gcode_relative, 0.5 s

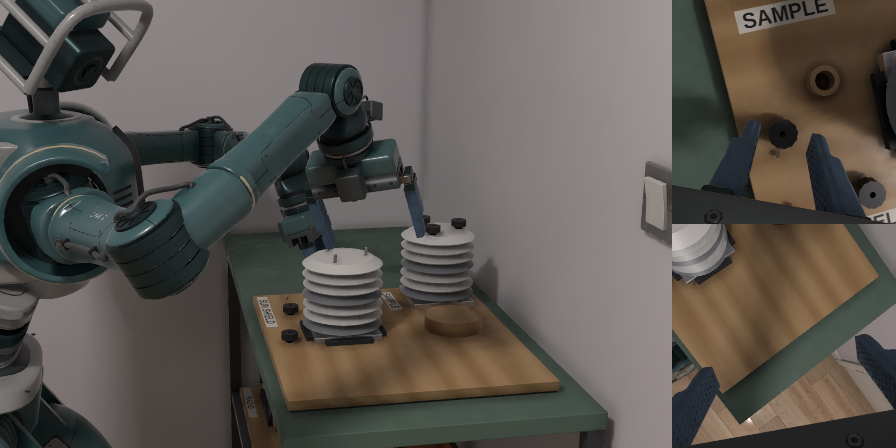R 435 -325 241, 33 22 -92, 87 -46 20, 110. L 465 67 58, 29 -17 -94, -49 -87 0, 39. Base. Camera 77 -1545 582, 24 94 -25, 97 -24 0

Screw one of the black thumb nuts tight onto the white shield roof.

T2 G91 G1 X0.7 Y-0.1 Z-19.0
